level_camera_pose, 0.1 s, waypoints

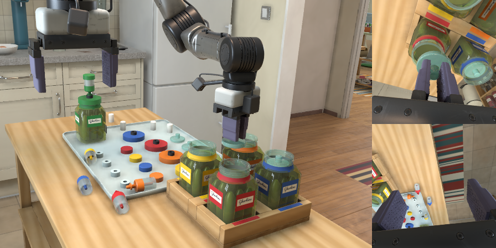R -162 139 607, 0 100 0, -87 0 -49, 94. L 119 300 846, 0 100 0, 72 0 70, 14. Base. Camera 1330, 1 32 95, 100 -4 0
R460535402500600500413500451094 L530575461500600500572500570014 B500500500

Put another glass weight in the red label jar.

R459535402500600500413500451094 L530582456500600500572500570009 B499500500
